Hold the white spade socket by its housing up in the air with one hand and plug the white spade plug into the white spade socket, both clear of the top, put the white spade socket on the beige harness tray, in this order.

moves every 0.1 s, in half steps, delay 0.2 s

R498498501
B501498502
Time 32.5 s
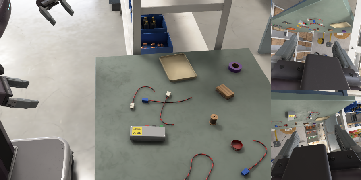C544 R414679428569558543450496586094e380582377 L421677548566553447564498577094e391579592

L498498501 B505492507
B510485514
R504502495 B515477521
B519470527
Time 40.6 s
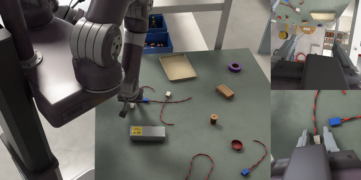C544 R498729466505589545599500488038e502611457 L466677518584553495508498600094e417579536

hold
hold
R500498496
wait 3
R499498498500502500490
R500498500500502500481
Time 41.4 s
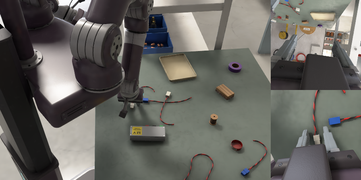C544 R498729465505589545599500488038e502611457 L466677518584553495508498600094e417579536

hold
R501500497501500502493
hold
R501500497500500500492
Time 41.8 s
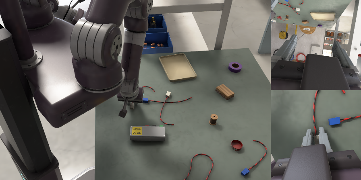C544 R498729466506589545599500488015e502611457 L466677518584553495508498600094e417579536

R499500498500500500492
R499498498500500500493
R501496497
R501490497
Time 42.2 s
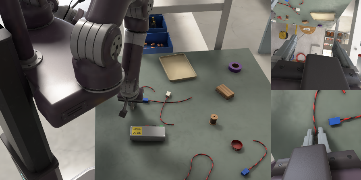C544 R498729466505589545599500487015e502611457 L466677518584553495508498600094e417579536

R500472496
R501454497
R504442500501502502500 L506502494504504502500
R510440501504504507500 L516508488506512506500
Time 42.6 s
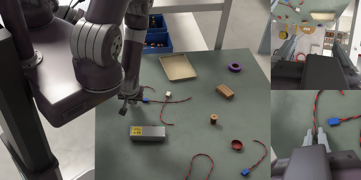C544 R498725466505589545599500487015e502608457 L466677518584553495508498600094e417579536

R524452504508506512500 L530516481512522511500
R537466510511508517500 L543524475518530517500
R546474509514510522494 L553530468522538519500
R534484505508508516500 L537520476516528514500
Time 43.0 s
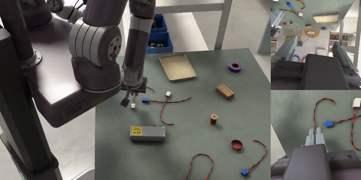C544 R501713467502588548599507484006e507596454 L471680516580559489520492598094e424578536

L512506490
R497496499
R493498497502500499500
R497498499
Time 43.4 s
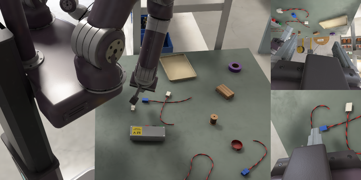C544 R507711468496585552597516480000e517593448 L478683512573566482535486592094e438577532

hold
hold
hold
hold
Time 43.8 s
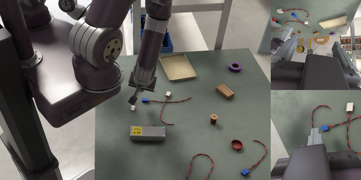C544 R507711468496585552597516480000e518594448 L477683512573566482535486593094e438577532

R496500498500500500519
R493508493498498497500
R486518485496496490538
R473532477493492485500
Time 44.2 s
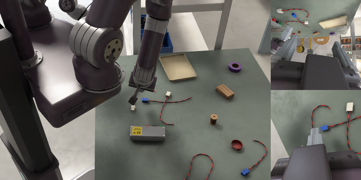C544 R506711468496585552597516480015e518594448 L477683512573566482535486593094e438577532

R463544469489488483500
R466544472491490482500
R475536480494494487500
R489528490496496493500
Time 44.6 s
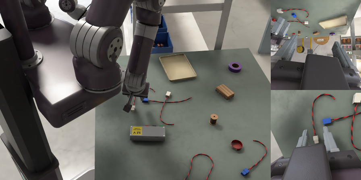C544 R501718464501588548599507486038e511600452 L478683512573566482535486593094e438577532

R496524498
R499522503
R499520503
R501516502
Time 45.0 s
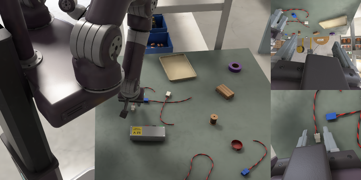C544 R498726462505589545599500489038e505608455 L477683512573566482535486593094e438577532

R500508500
R499502498
R499500498
hold
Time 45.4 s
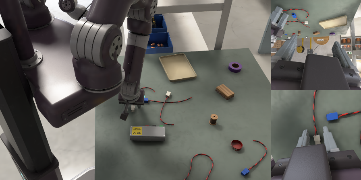C544 R498729463505589545599500489038e505611455 L477683512573566482535486593094e438577532

hold
R500498500500500500490
hold
R501498497500500500491
hold
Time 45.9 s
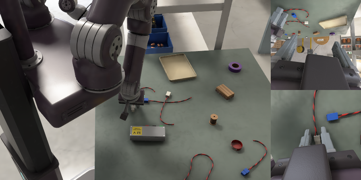C544 R498729463505589545599500489028e504611455 L477683512573566482535486593094e438577532

R499500498502500499493
R499500498
R499500498500500500492
R499500498500500500492
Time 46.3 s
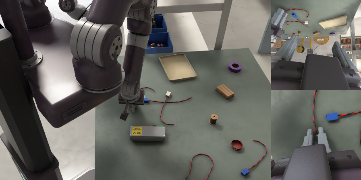C544 R498729463505589545599500489015e505611455 L477683512573566482535486593094e438577532

R499500498500500500493
R499496498
R499490498
R501472497
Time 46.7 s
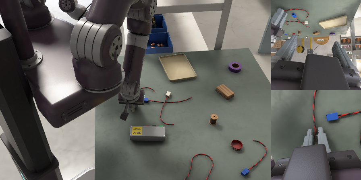C544 R498729463505589545599500489015e504611455 L477683512573566482535486593094e438577532

R501454497 L501498497
R504442500502502503500 L506502494504504502500
R512438504505504508500 L514508489508512505500
R529450508510508515500 L529516482514522510500
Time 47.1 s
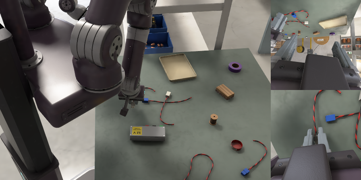C544 R499722463505589545599500489015e505605455 L478684512573566482535486592094e438577532

R544462513511512521500 L544524476520530516500
R552470512514512526500 L554530470525536520500
R560470512517514527500 L558532468527538521500
R562468508519514526500 L557532466530540521500
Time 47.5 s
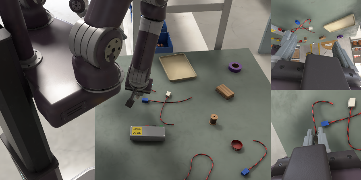C544 R504712465499587550598510483015e515595449 L483687509565573478550481585094e449576527

R559468507517512527500 L554530466530540521497
R561466506517512527500 L556530465532540520500
R562466503519512526500 L556530465531538518487
R563464502519512526500 L556530465531538518500
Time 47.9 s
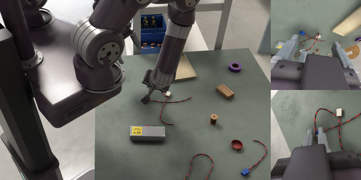C544 R519705467487578562591535476015e531592437 L498696501543588479578475558091e467576512

R565462501517512527500 L555528463532538517488
R564462500517512527500 L553526464534536516500
R563462498517510527500 L552526462536536515487
R564460497517510527500 L551526461537536514500
